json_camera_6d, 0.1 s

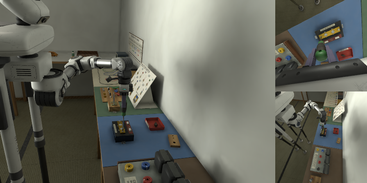R -76 68 1122, -5 93 36, -6 -36 93, 31. Base. Camera 709, 7 -93 -37
{"arm": {"position": [-0.076, 0.068, 1.122], "rotation": [-0.997, -0.025, -0.074, -0.060, -0.364, 0.929], "gripper": 0.031}, "base": [0.000, 0.000, 0.000]}

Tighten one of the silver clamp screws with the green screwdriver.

{"arm": {"position": [-0.076, 0.069, 1.122], "rotation": [-0.997, -0.031, -0.072, -0.056, -0.363, 0.930], "gripper": 0.022}, "base": [0.000, 0.000, 0.000]}
